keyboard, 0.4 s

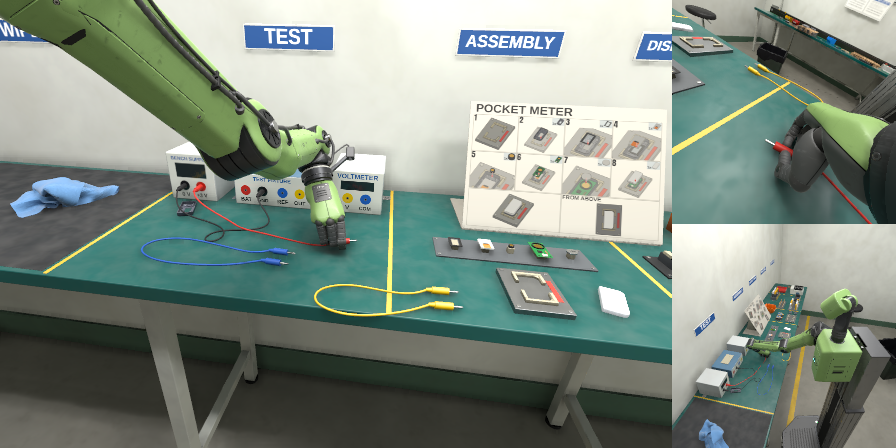R 19 369 655, 22 98 3, 11 0 -99, 0, tips 18 36 104, 19 56 107, 7 44 70, -10 40 62. Base. Camera 367, 1 44 90, 100 -3 0

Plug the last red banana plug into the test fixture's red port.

> index 1 -3 -1 middle 0 0 -4 ring 0 1 -3
